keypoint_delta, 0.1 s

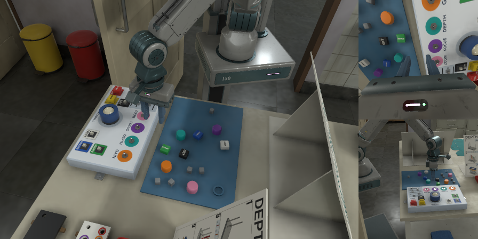R -67 555 529, 0 100 0, -94 0 35, 37. Camera 645, 1 73 68, 100 -1 0

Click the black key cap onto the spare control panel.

R541512466499500498501500501
